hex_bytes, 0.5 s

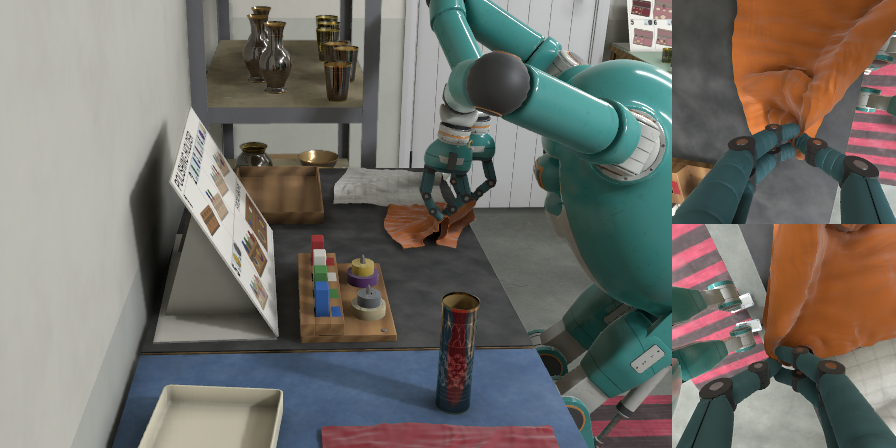R 293 626 1665, -2 100 0, -96 -2 26, 0, tips 0 -11 143, 12 -2 145, -12 -4 141. L 202 595 1493, -15 99 -2, 99 16 4, 0, tips 0 19 143, 12 8 142, -12 8 143. Base. Camera 661, 1 38 92, 100 -1 0

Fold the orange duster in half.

7E47BB7FD800800800FFF8008127FE80080080080080080E81E81C7FE800800800FFF800800800800800800800800800800800800
